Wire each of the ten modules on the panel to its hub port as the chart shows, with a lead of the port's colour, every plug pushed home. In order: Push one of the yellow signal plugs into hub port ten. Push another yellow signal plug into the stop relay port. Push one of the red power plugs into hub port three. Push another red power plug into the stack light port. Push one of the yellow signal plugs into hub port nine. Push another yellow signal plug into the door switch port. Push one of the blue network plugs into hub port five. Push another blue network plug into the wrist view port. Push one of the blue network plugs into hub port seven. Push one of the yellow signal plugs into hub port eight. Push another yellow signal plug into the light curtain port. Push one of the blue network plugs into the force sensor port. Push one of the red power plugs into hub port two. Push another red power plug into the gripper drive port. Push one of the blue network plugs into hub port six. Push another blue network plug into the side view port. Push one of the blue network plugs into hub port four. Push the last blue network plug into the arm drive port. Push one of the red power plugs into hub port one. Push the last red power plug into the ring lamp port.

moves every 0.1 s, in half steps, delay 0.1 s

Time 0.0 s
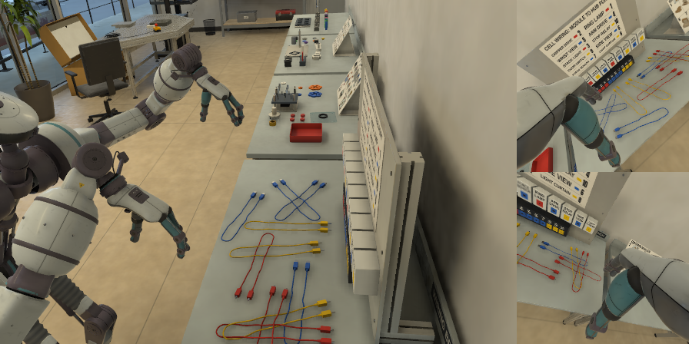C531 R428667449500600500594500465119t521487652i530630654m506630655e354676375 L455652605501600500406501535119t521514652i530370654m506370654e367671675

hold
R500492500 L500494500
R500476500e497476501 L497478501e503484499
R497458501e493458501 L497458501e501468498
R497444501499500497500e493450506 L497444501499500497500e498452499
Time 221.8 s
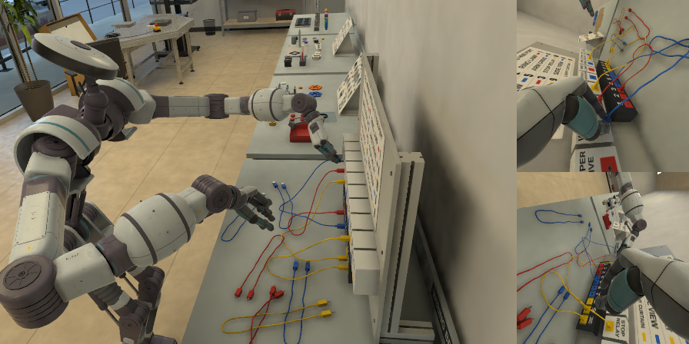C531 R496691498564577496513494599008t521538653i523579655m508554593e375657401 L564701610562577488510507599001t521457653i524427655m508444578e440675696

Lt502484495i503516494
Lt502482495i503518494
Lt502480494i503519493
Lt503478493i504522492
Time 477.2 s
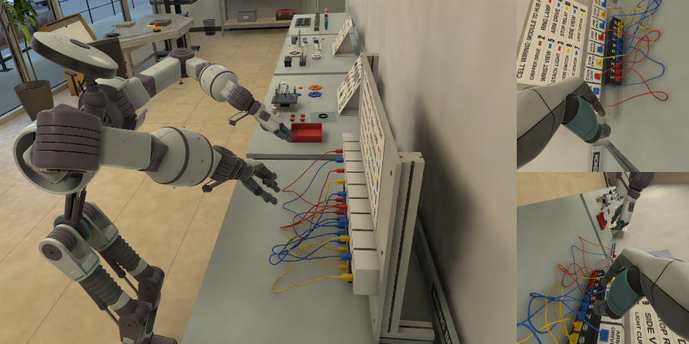C531 R501687528564577493518494598024t521528653i522589655m509554592e404587428 L516691639554576536439506579009t521463653i523421655m509446593e402631729

hold
hold
hold
hold
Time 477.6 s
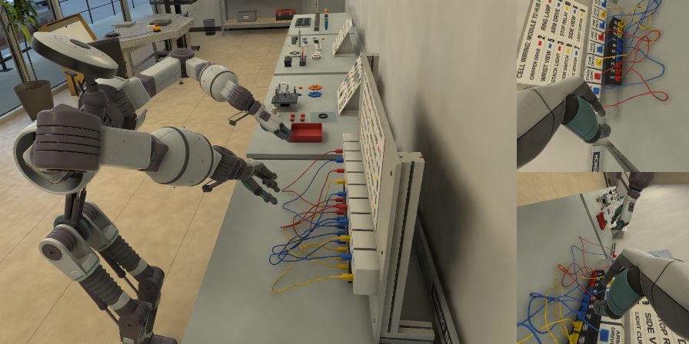C531 R501687528564577493518494598024t521528653i522589655m509554592e404587428 L516691639554576536439506579009t521463653i523421655m509446593e402631729

done
